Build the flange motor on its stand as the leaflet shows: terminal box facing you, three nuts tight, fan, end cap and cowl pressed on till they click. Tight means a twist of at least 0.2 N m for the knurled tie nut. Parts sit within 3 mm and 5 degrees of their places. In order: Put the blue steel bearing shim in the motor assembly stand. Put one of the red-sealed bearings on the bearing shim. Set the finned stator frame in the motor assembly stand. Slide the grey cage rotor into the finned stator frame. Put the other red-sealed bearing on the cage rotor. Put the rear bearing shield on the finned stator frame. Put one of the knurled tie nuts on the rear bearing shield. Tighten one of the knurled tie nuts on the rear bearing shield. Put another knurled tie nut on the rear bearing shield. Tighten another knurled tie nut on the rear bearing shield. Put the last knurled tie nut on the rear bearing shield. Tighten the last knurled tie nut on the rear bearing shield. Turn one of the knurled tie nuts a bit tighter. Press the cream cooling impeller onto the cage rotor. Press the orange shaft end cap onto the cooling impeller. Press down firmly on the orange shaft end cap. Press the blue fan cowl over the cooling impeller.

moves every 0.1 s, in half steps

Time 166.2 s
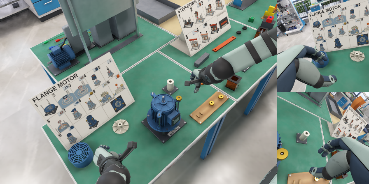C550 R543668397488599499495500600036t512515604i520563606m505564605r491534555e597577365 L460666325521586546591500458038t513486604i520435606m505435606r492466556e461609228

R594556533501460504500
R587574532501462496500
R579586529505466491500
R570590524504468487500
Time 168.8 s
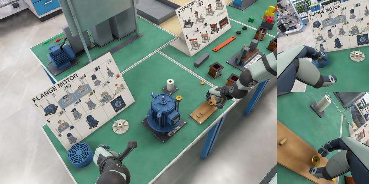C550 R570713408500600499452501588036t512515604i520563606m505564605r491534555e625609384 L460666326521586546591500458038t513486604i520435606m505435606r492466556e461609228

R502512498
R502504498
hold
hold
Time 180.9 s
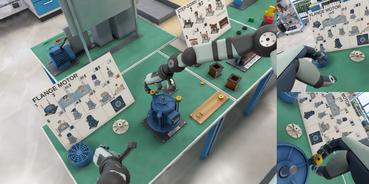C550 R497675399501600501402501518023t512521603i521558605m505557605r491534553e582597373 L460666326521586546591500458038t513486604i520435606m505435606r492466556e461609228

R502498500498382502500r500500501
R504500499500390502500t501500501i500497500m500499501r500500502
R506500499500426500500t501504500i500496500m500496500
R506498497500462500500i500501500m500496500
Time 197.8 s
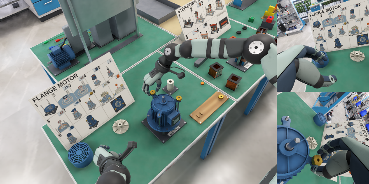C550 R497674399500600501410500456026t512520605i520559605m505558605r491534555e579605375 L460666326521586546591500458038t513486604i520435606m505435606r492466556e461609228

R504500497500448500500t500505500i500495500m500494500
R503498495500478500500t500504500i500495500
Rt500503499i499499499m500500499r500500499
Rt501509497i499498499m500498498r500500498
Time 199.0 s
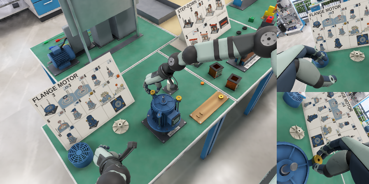C550 R497674399500600500405500530018t512525604i520556605m506556605r491534550e584599375 L460666326521586546591500458038t513486604i520435606m505435606r492466556e461609228

R502498500500614500500
R502498500500614502500
R502498500500612502500t501512496r500501498
R502498502500614502500
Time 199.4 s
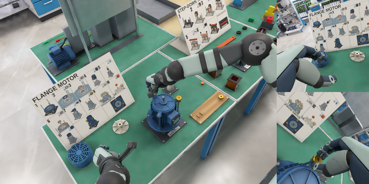C550 R497674399500600500458500591018t514524604i520556605m505555605r491535548e571597366 L459666325521586546591500458038t513486604i520435606m505435606r492466556e461609228

R504498501500598502500t500507498i500497499m500497499r500500499
R504498499500564500500t500501500i500501500m500501500r500499501
R504498501500512500500t501500500
R506498501502452500500t501500500i500501500m500501500
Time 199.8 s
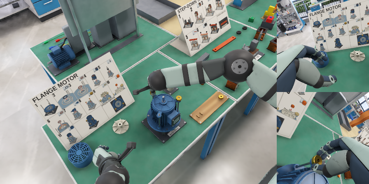C550 R497674399500600500487500599021t513522605i520556605m505556605r491535548e558602357 L459666325521586546591500458038t513486604i520435606m505435606r492466556e461609228

R506498501500412500500t501500500i500502500m500501500
R506500499500394500500t500500499m500502500e597474569
R504500499500386500500t500498500i500503500m500502500
R502500500500384500500t500498500m500502500
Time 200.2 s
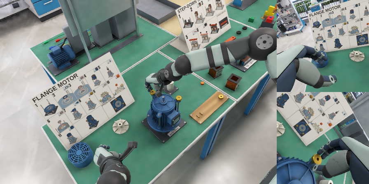C550 R497674399500600500422500562024t514521604i520559605m505558605r491535549e577596370 L460666326521586546591500458038t513486604i520435606m505435606r492466556e461609228

R502498498500384500500
R502498498500384500500r500500503
R502498500500384500500t499499500i500499500r500499505
R502500500500384500500
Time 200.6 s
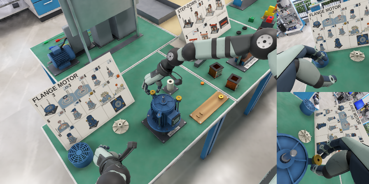C550 R497674399500600500401500484026t513520604i520559605m505559605r491534552e582600375 L460666325521586546591500458038t513486604i520435606m505435606r492466556e461609228

R502500498500394502500t499502500i500498500m500498500r500500504
R504500497500428502500t499505500i500495500m500495500
R506498497500476500500i500495500
R506498497500536500500t500501500i500499500m501500500
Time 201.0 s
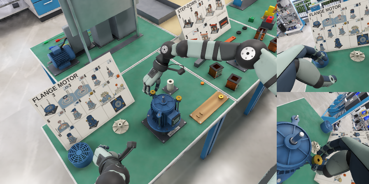C550 R497674399500600501414500449021t512522605i520556606m505555605r491534555e575609374 L459666326521586546591500458038t513486604i520435606m505435606r492466556e461609228

R506498499498580500500t501506498i500498499m500499499e546460512
R506496499498602502500t502511497i499496499m500496498r500500498
R504496499500610502500t502513496i499494498m500493497
R502498500500614500500r500500498
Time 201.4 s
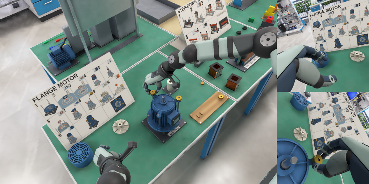C550 R497674399500600500402500520018t513525604i520556605m505557605r491534553e584600376 L460666326521586546591500458038t513486604i520435606m505435606r492466556e461609228

R502498500500614500500i499492498m500491497r500500498
R502496500500614502500r500500498
R502496502500614502500r500500498
R502498502500614500500t502512497m499493497r500500498
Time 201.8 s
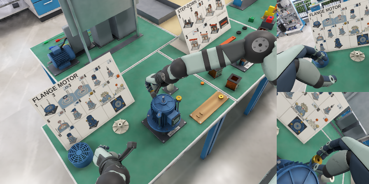C550 R497674399500600500440500580018t513524604i520555605m506555605r491534551e573596368 L459666325521586546591500458038t513486604i520435606m505435606r492466556e461609228

R504498501502610500500t501510498i499495499m499495498
R504496499502580502500t500504499i500499500m500499500r500501500
R506498499500540502500t500501500i500501500m501501501r500500501
R506500501500480500500t501500500i500501500m501501500
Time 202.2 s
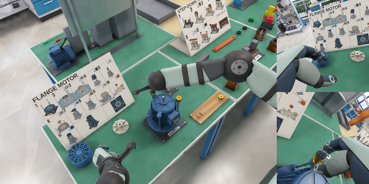C550 R497674399499600500492500600020t512523604i520555605m506556605r491535551e558602357 L459666325521586546591500458038t513486604i520435606m505435606r492466556e461609228

R506500501500430498500t501499500i500502500m500501500e561462544
R506500501500400498500i500502500m500502500
R506500499500390500500t500499499i500502500m500502500
R504500499500386500500
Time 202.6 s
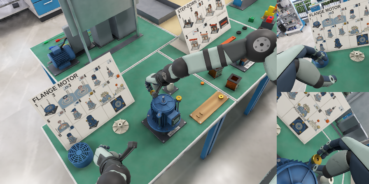C550 R497674399500600500429500570023t513522604i520558605m506558605r491534551e574595367 L460666326521586546591500458038t513486604i520435606m505435606r492466556e461609228

R502498500500384500500i500501500
R502498498500384500500
R502498498500384502500m500501500r500500501
R502500500500384502500t500499501r500500503
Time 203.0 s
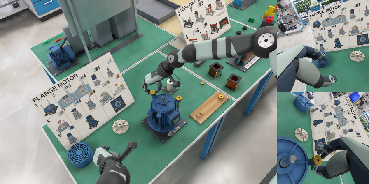C550 R497674399500600501400500495024t513521603i520558605m506559605r491534552e582598374 L460666326521586546591500458038t513486604i520435606m505435606r492466556e461609228

R504500499500384500500t500498501i500499500m499499500r500500504
R504500497500410500500t500502501i500496500m499495500
R504498497500448500500t500504500i500495500
R505498495500478500500m500496500
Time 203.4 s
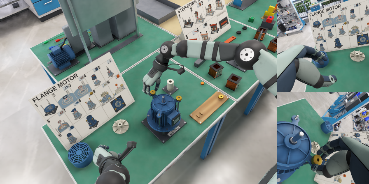C550 R497674399500600501418500443021t513522604i520556606m505555605r491534555e574609374 L459666326521586546591500458038t513486604i520435606m505435606r492466556e461609228

Ri499499499m500499499
Rt500507498i499496498m500497498r500500499
Rt501512496i499494498m500494497r500500497
Rt502513496i499493498
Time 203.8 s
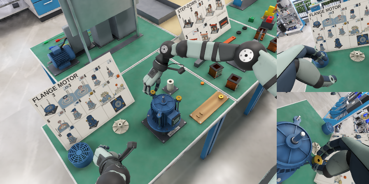C550 R497674399500600501418500443018t513524604i520555605m505555605r491534553e574610374 L459666326521586546591500458038t513486604i520435606m505435606r492466556e461609228

R504498499500518500500m500493498
R504498499498556502500t501511497r500500498
R504498499498588502500r500500498
R504498499500604502500r500500498e538452501
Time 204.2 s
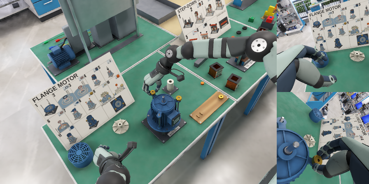C550 R497674399500600500401500484018t512524604i520555605m505555605r491534551e580602375 L460666325521586546591500458038t513486604i520435606m505435606r492466556e461609228

R504498499500610500500
R504498501500614500500t502511497m500493497r500501498
R502498502500614500500
R504498499500614502500
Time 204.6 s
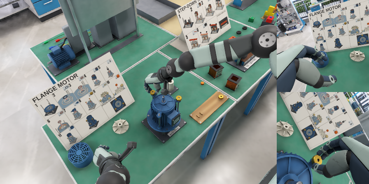C550 R497674399500600500415500553018t512524604i520555605m505555605r491535549e579595371 L459666325521586546591500458038t513486604i520435606m505435606r492466556e461609228

R504498499500614502500t502511497r500501498
R504498501500614500500
R504500499500606500500t501508498i499496499m500496498
R501504496500572500500t500499501i500502501m500501501r500499501
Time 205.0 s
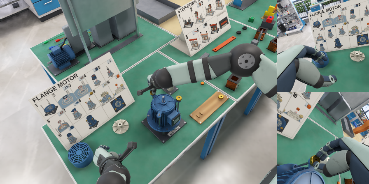C550 R497674399500600501487499599011t512528603i519551604m505553604r491536547e561598358 L460666325521586546591500458038t513486604i520435606m505435606r492466556e461609228

Rt500496501i501504501m500503501
R504506499500470500500t501495501i501504501m500503501e526492529
R504506501498422500500t501494501i501504501m500503501
R506506499498396498500t501494501i500503500m500503500
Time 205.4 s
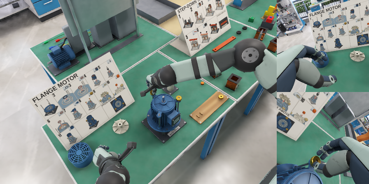C550 R497673399499600501459499591016t514527603i520556605m505556605r491535548e565597361 L460666325521586546591500458038t513486604i520435606m505435606r492466556e461608228

R506506499500386498500t500494501
R506506499500384500500t498493501
R502500500500384500500t499495500
R502500498500382500500t499499500
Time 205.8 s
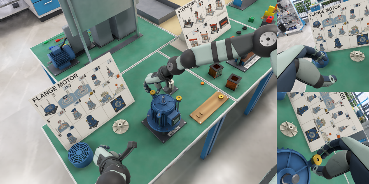C550 R497674399501600501405501532025t513520604i520558605m505557605r491535548e581595372 L460666326521586546591500458038t513486604i520435606m505435606r492466556e461609228

R502498498500382500500t500501500
R504498499500382502500m500501500r500500502
R504498499500386502500t500500501i500501501m500499501r500499507
R506498499500418500500t500503501i500497501m500496501
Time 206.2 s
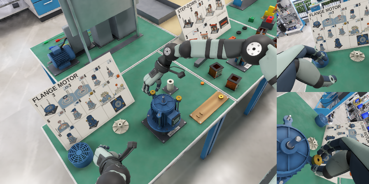C550 R497674399500600501412500453024t512521604i520558605m505557605r491534553e578605375 L460666326521586546591500458038t513486604i520435606m505435606r492466556e461609228

R504498497500460500500t500504500i500496500m500495500
R504498497498518500500t500502499i500499499m500499499
R506498497498568502500t501505498i499498499m500498498r500500499
R506498499500598502500t501511497i499496499m500496498r500500497e548452507
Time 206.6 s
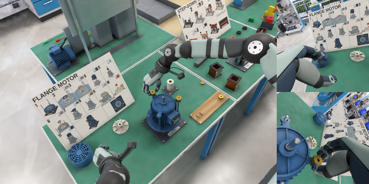C550 R497674399500600500403500474020t512523604i520556605m505556605r491534555e579604375 L460666326521586546591500458038t513486604i520435606m505435606r492466556e461609228

R506498499500610502500t502514497i499494499m500494498
R504498499500612500500t502512497m500493498r500500498
R502498500500612500500i499493498m500492497r500500498
R502498500500614500500r500500498
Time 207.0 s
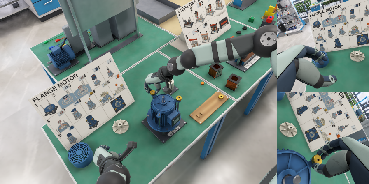C550 R497674399500600500415500553018t512525604i520556605m506556605r491534552e581596373 L460666325521586546591500458038t513486604i520435606m505435606r492466556e461609228

R502498500500614502500m499492497r500500498
R502500500500614502500r500500498
R502504500500614500500t501505499i500498500m500496499r500501498
R502504498500590500500t501503500i500500501m500498500r500500499
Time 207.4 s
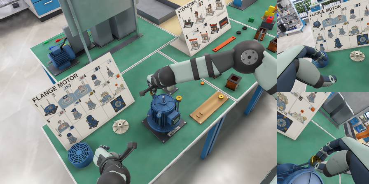C550 R497674399500600501480499598011t512528603i519551604m505553604r491535549e564598360 L460666325521586546591500458038t513486604i520435606m505435606r492466556e461609228

R504504497500554500500t501498500i500504501m500502500r500500502
R504506499498498500500t501493501i500507501m500505500r500499505
R504506501498442498500t502491502i501508501m500506501
R506506499500406498500t502490502m500505501r500500504
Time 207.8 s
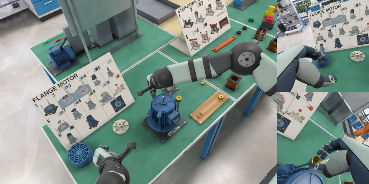C550 R497673399500600501467499595019t513526603i520558605m505558605r491534554e562598359 L459666325521586546591500458038t513486604i520435606m505435606r492466556e461609228

R506506497500392500500t501489502e595478569
R506508497498386498500t499489502
R502500500498384500500t499497500
R502498498500382500500t499501500
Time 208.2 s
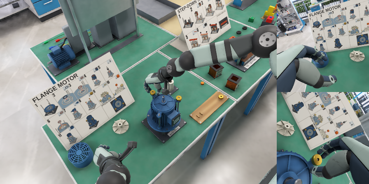C550 R497675399501600500414501551030t513516605i520559605m505559605r491534555e580595372 L460666326521586546591500458038t513486604i520435606m505435606r492466556e461609228

R502496498500382502500t500503500
R502496500500382502500
R502498500500384502500t500502500
R504500499500400500500t500504500i500497500m500497500
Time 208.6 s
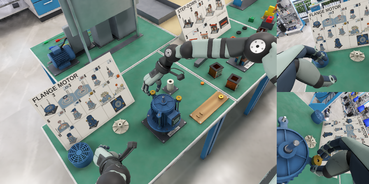C550 R497674399500600501408500461027t513519605i520559605m505559605r491534555e579603375 L460666326521586546591500458038t513486604i520435606m505435606r492466556e461609228

R506500499500436500500t500506500i500495500m500495500
R506498497500470500500i500495500m500495500
R506496497500490500500t500504499i499498500m500499500
Rt500508497i499497498m500497498r500500499
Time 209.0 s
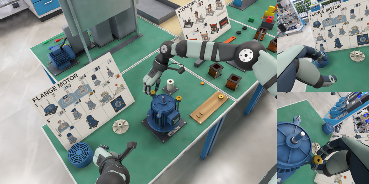C550 R497674399500600501418500442020t513523605i520556606m505556606r491534555e574610374 L459666326521586546591500458038t513486604i520435606m505435606r492466556e461609228

Rt501513496i499494498m500494497r500500497
Rt501513496i499493498m500493497
R504498497500506502500
R502498500500540502500t501512496m500493497r500500498
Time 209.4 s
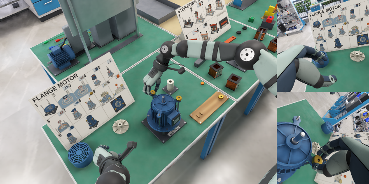C550 R497674399500600501416500446018t513525604i520555605m505556605r491534552e575609374 L459666326521586546591500458038t513486604i520435606m505435606r492466556e461609228

R502498500498578502500r500500498
R504498499498600502500m500494498r500500498e545452506
R504498499500608500500t501511497i499495498m500495498r500500498
R502498502500612500500t502511497m500494498r500501498
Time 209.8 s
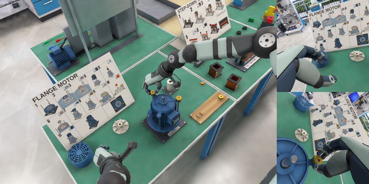C550 R497674399500600500401500516018t511525604i520555605m505556605r491534550e583599375 L460666326521586546591500458038t513486604i520435606m505435606r492466556e461609228

R502498502500614500500t503512497i499494498m500492497r500501498
R502498500500614502500r500501498e447490465
R502500500500614502500t503509498i499495499m499494498
R502506500500612500500t501504499i500499500m499498499r500501499
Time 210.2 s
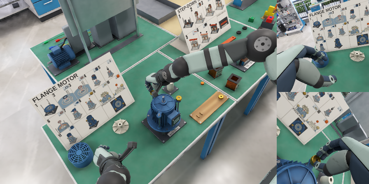C550 R497674399499600500445499584011t512529603i520552604m505554604r491535548e574595368 L460666325521586546591500458038t513486604i520435606m505435606r492466556e461609228

R502506500500612500500m500497499r500501500
R502504498500588500500t502503499i500501500m500499500r500500501
R502504498500552500500t503497500i500504501m500503501r500499504
R502506500498494500500t503492501i500507501m500506501r500498506
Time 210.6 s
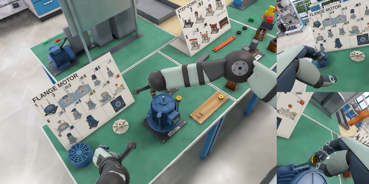C550 R497674399500600501494499600011t510529603i520553604m505553604r491535549e557602356 L459666325521586546591500458038t513486604i520435606m505435606r492466556e461609228

R502506500498436500500t503490502i500507501m500506501r500498506
R504506499498402498500t504489502i500504501r500499504
R506506497500390498500t503489502e594480567
R502500498500386500500t501495501r500500501
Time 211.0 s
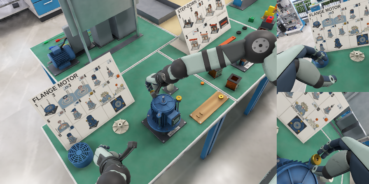C550 R497675399501600501432500573029t514517605i520559605m505559605r491534555e573595367 L460666326521586546591500458038t513486604i520435606m505435606r492466556e461609228

R500498498498384500500t499500500
R502498498498384500500t499502500
R502498500500382502500t499503500
R502498502500382502500
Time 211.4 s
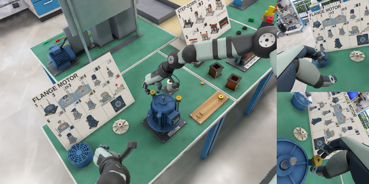C550 R497674399500600501400500499027t513519605i520559605m505559605r491533555e583598374 L460666325521586546591500458038t513486604i520435606m505435606r492466556e461609228

R502500500500382502500
R504500497500402502500t500504500i500496500m500497500
R506498497500440500500t500506500i500494500m500495500
R506498499500494500500
